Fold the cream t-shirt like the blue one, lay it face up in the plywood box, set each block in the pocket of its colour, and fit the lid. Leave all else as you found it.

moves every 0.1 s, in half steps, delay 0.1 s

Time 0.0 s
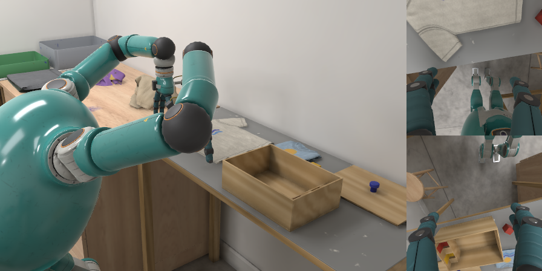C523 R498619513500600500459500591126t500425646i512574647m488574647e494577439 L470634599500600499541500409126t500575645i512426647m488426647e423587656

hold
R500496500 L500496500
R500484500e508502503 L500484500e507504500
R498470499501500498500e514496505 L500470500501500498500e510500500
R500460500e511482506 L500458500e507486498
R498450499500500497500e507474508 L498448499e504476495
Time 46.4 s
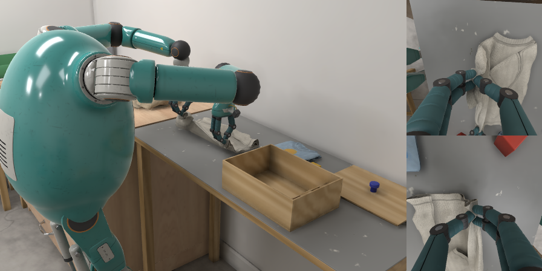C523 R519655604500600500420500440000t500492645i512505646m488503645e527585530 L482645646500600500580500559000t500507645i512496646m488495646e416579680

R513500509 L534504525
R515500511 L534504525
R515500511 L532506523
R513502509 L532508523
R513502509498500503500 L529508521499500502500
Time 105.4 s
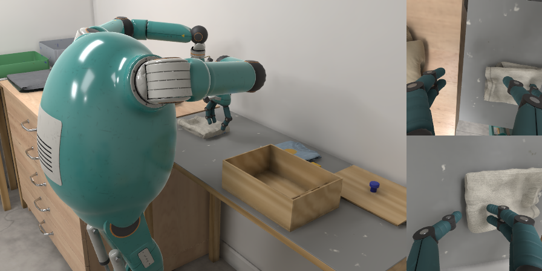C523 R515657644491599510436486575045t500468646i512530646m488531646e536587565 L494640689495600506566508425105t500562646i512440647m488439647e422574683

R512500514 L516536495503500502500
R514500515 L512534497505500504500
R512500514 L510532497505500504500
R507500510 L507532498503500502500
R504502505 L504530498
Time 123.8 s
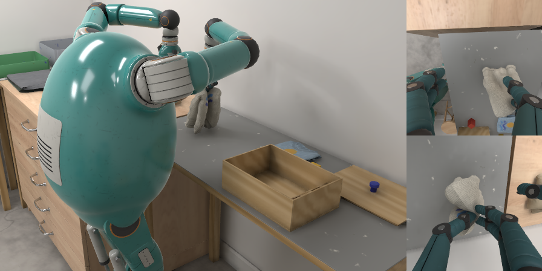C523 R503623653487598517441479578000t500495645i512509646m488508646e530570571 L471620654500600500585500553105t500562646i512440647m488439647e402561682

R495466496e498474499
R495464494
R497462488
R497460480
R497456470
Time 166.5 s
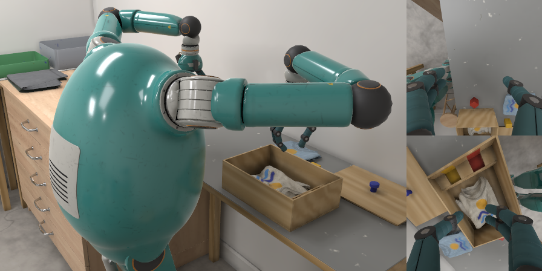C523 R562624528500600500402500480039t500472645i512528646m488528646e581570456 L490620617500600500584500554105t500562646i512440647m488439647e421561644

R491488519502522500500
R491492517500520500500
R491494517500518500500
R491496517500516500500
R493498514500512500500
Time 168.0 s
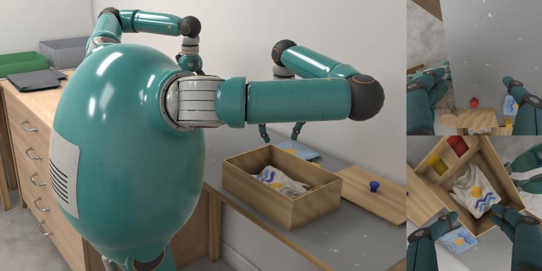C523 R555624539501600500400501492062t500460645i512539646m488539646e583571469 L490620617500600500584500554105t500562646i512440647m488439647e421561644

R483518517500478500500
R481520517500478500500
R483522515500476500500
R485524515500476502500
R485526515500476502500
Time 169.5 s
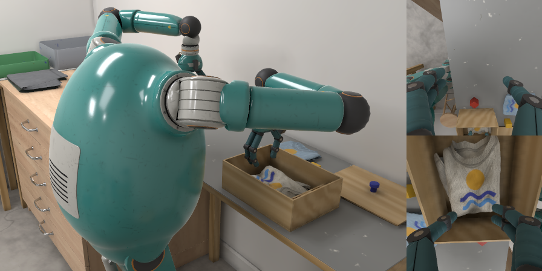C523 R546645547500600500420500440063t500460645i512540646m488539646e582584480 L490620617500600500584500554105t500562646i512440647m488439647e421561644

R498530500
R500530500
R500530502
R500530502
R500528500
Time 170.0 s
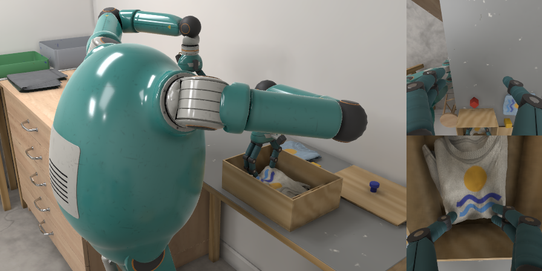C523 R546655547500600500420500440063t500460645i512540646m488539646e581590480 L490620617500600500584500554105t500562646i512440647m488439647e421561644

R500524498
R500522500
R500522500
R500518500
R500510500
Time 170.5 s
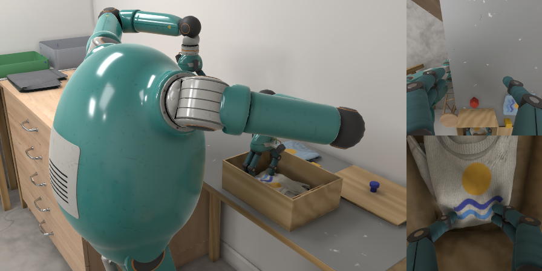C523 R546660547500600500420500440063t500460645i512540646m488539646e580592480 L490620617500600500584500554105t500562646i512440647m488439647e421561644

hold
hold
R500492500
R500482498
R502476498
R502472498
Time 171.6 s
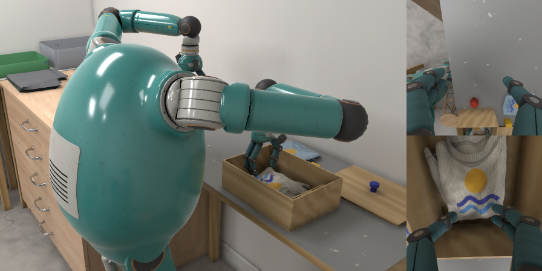C523 R546650546500600500420500440063t500460645i512540646m488539646e581587480 L490620617500600500584500554105t500562646i512440647m488439647e421561644

R500468500
R500468500
R500468500
R500468500498504500500
R498468502498508498500
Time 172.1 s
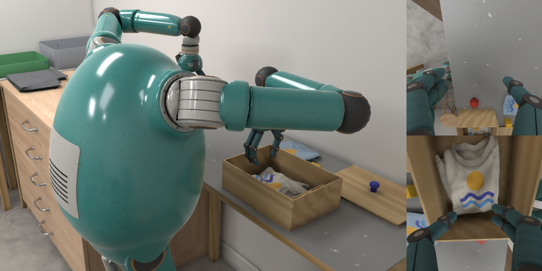C523 R546642546500600500420500440063t500460645i512540646m488539646e582583480 L490620617500600500584500554105t500562646i512440647m488439647e421561644

R492466508496514496500
R489464513494518496500
R485466517494518496500
R481470519494518496500
R481476521494518496500
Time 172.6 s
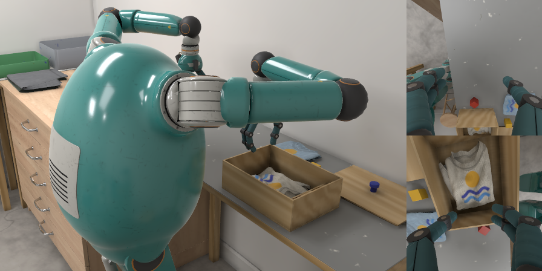C523 R543632549503600495412500453063t500460645i512540646m488539646e580576489 L490620617500600500584500554105t500562646i512440647m488439647e421561644

R481484523494518496500
R479492523492518496500
R477498525492518498500e485478545
R476502527492518498500e481468545
R474502530492518498500e479478547
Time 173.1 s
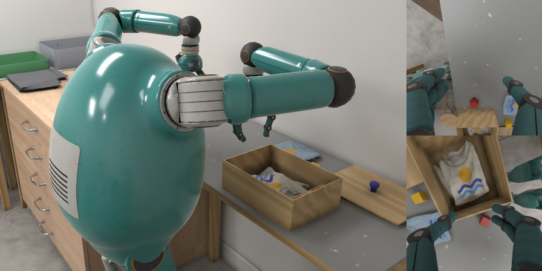C523 R538629556504599487405500469063t500460645i512540646m488539646e576571502 L490620617500600500584500554105t500562646i512440647m488439647e421561644

R472504532492518498500
R472508534492516500500
R474506534492516498500
R474506532492516498500
R474506530492516498500
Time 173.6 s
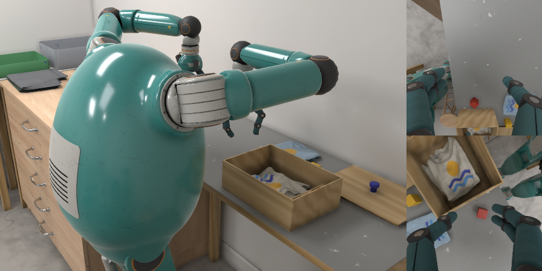C523 R531630563502598479401499484063t500460645i512540646m488539646e570571513 L490620617500600500584500554105t500562646i512440647m488439647e421561644

R477508525492516498500
R481510521492516498500e478496529
R485510517494516498500e479490525
R491508513494516498500e483490519
R494510508494514500500e487492513
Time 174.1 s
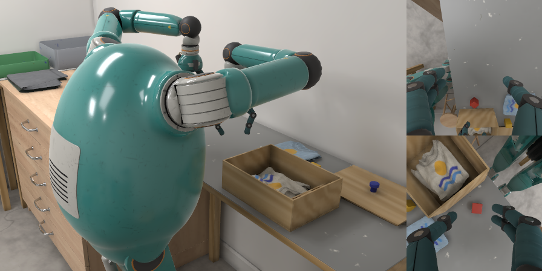C523 R525632570500596471400500499063t500460645i512540646m488539646e563571522 L490620617500600500584500554105t500562646i512440647m488439647e421561644

R498514504494510500500
R500516502496508500500
R500520500496508500500
R500522500498506500500
R500524500498506500500
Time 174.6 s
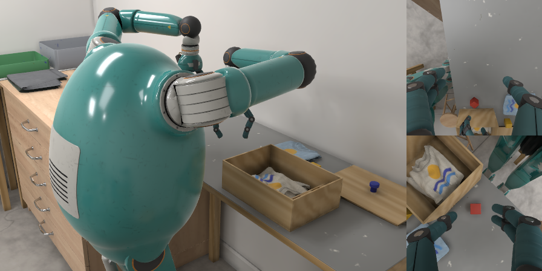C523 R524636571497594466400500510063t500460645i512540646m488539646e561572525 L490620617500600500584500554105t500562646i512440647m488439647e421561644

R500526500498506500500
R502526500498504500500
R502526500498504500500
R500524500498504500500
R500520500498504500500
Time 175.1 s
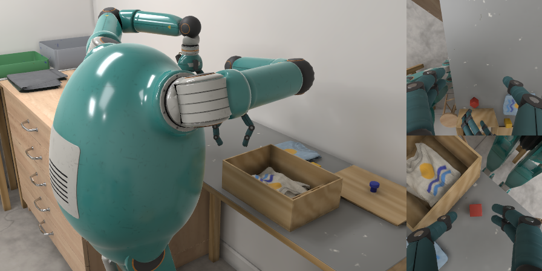C523 R524644571495593464401500515063t500460645i512540646m488539646e560577526 L490620617500600500584500554105t500562646i512440647m488439647e421561644

R500510502
hold
R500500500
hold
Rt500504500i500496500m500496500
R500506500t500505500i500495500m500495500
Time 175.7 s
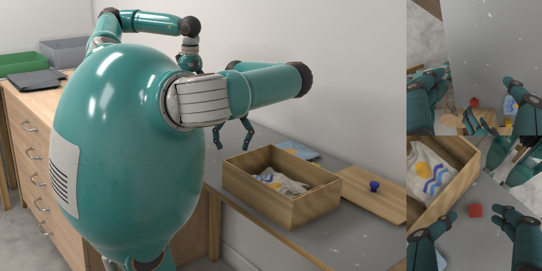C523 R524646571494593463401500516063t500460645i512540646m488539646e560578526 L490620617500600500584500554105t500562646i512440647m488439647e421561644

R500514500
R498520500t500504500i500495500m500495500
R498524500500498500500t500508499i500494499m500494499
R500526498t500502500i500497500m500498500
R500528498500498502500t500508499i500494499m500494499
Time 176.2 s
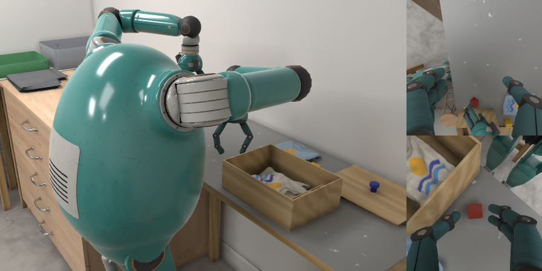C523 R524652571494593463401500515046t500469645i512532646m488532646e559581526 L490620617500600500584500554105t500562646i512440647m488439647e421561644

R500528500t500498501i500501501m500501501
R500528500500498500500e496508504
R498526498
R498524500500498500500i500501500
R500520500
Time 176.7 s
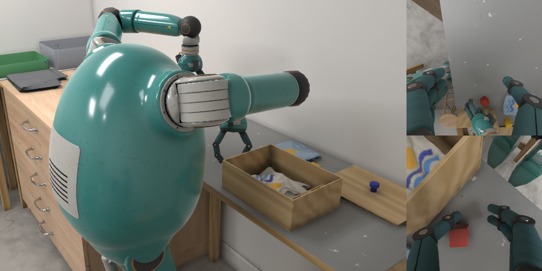C523 R523658570495593463401500514048t500467646i512532647m488532647e559584526 L490620617500600500584500554105t500562646i512440647m488439647e421561644

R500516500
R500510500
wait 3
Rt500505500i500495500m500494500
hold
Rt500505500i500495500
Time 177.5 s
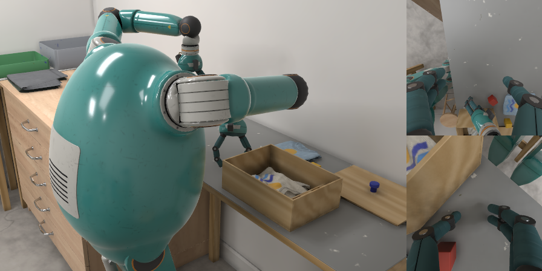C523 R523661570495593463401499513047t500468646i512532647m488532647e558586527 L490620617500600500584500554105t500562646i512440647m488439647e421561644

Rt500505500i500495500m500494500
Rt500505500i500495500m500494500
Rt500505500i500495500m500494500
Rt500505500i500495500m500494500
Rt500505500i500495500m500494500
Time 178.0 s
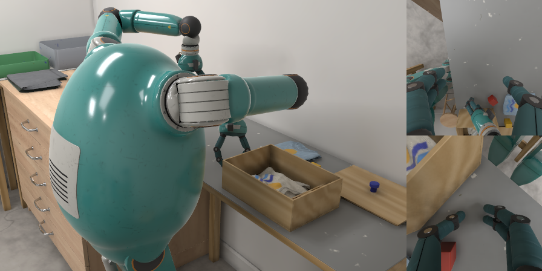C523 R523661570495593463401499513029t500476646i512523647m488522647e558586527 L490620617500600500584500554105t500562646i512440647m488439647e421561644

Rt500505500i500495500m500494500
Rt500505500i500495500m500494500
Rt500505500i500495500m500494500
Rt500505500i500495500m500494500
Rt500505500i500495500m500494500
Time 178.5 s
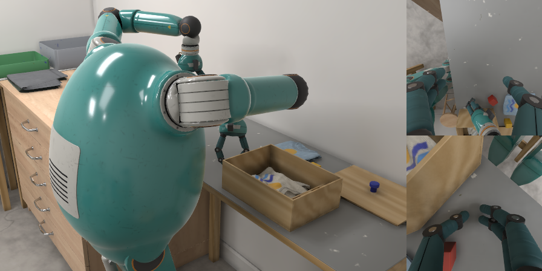C523 R523661570495593463401499513014t500484646i512516647m488513647e558586527 L490620617500600500584500554105t500562646i512440647m488439647e421561644

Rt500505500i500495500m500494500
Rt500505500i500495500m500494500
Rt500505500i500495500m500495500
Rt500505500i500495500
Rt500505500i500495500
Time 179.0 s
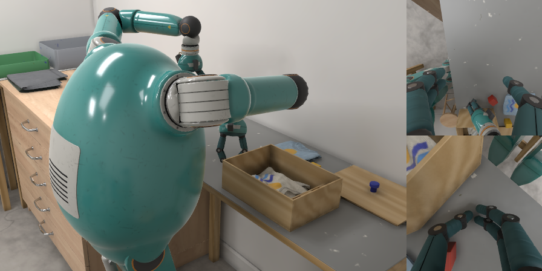C523 R523661570495593463401499513001t500490646i512510647m488506647e558586527 L490620617500600500584500554105t500562646i512440647m488439647e421561644

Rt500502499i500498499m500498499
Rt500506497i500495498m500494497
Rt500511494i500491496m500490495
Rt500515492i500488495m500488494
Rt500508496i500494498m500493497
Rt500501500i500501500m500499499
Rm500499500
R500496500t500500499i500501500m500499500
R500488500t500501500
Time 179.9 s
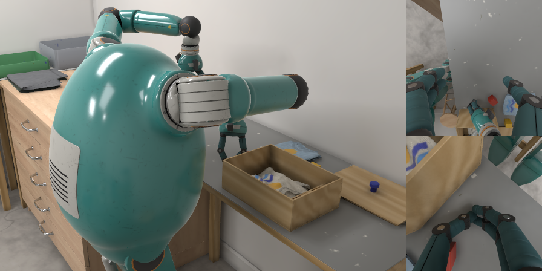C523 R523661570495593463401499513000t500496645i512505646m488504646e558586527 L490620617500600500584500554105t500562646i512440647m488439647e421561644

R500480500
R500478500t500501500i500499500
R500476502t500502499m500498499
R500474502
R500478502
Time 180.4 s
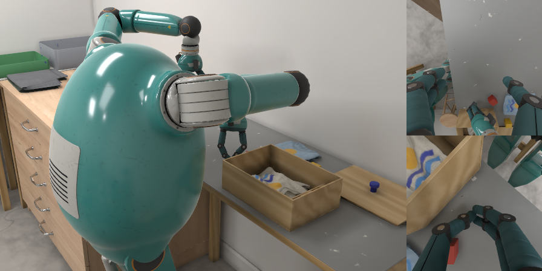C523 R523656571495593463401500513000t500495645i512505646m488504647e559584526 L490620617500600500584500554105t500562646i512440647m488439647e421561644

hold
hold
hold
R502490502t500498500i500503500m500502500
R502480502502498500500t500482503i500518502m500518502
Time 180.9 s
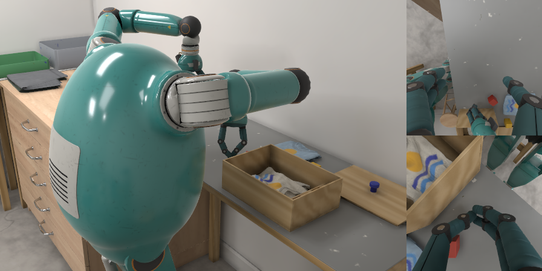C523 R523654571495593463401499513000t500495645i512505646m488503646e559582526 L490620617500600500584500554105t500562646i512440647m488439647e421561644

R502476504504498500500t500471502i500529502m500532501
R504476508504498500500t500468501i500534501m500536500
R507478512506496500500t500473499i500527499m500528499
R509480514506496498500
R513480513506496498500m500507499
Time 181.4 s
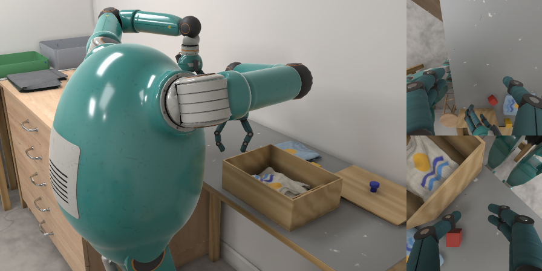C523 R525648573496594466401499511057t500463647i512537648m488537648e560579526 L490620617500600500584500554105t500562646i512440647m488439647e421561644

R515482515506496500500
R515486517506496500500
R515488519
R515488519504498500500
R513490517506498500500
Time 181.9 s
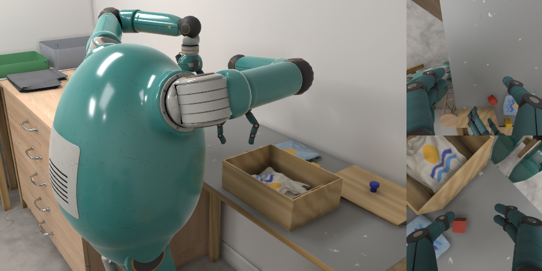C523 R529643578498596471400500508072t500455646i512545647m488544647e560575526 L490620617500600500584500554105t500562646i512440647m488439647e421561644

R513492515504498500500e498488502
R511494513502498500500
R506498508
hold
hold
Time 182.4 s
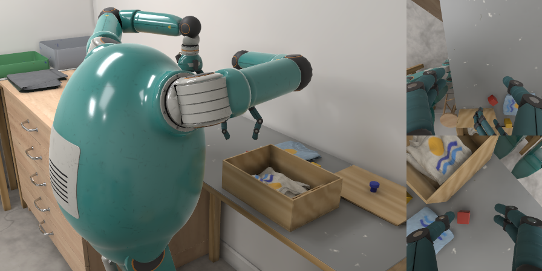C523 R532641581498596474400500506072t500455646i512545647m488544647e559574527 L490620617500600500584500554105t500562646i512440647m488439647e421561644

R506504504502502500500t500504500i500496500m500496500
R515508509t500511500i500488500m500488500
R519512513500504500500t500512500m500488500
R521514515500506500500t500503500i500498500m500498500
R523518515t500505499i500496499m500496499
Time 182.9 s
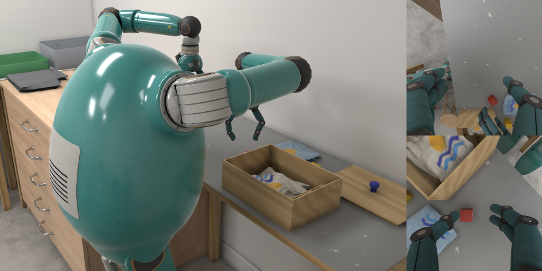C523 R535643583498597474400500509053t500465646i512535647m488534647e559575527 L490620617500600500584500554105t500562646i512440647m488439647e421561644

R523520515500504498500i500496500m500496500
R519520513500506498500t500506499
R517520511502508500500t500511498i500492499m500492499
R512524507502506500500t500501500i500499500m500499500
R506526506500506500500t500498501i500499500
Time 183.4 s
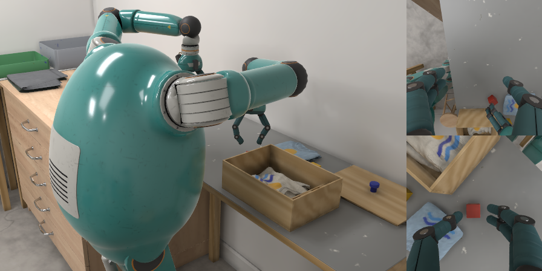C523 R541650587496597475401500515038t500473644i512529646m488528646e557579529 L490620617500600500584500554105t500562646i512440647m488439647e421561644

R502526504
R502526502i500501500
R500528500
R500528498
R500526500
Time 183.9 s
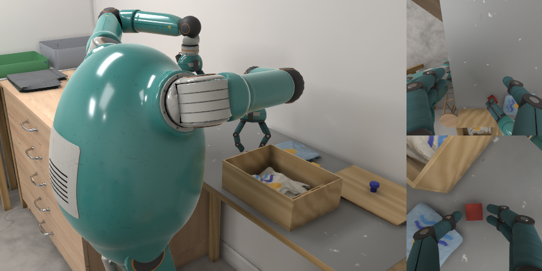C523 R541657587496597475401500516045t500469646i512530646m488530646e556583529 L490620617500600500584500554105t500562646i512440647m488439647e421561644

R500524502
R500522500
R500518500
R500510500
hold
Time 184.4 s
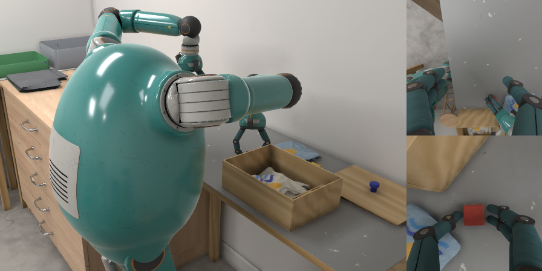C523 R541662587496597475401500516045t500469646i512531646m488530646e555587530 L490620617500600500584500554105t500562646i512440647m488439647e421561644

hold
hold
R500502498
Re502494498
hold
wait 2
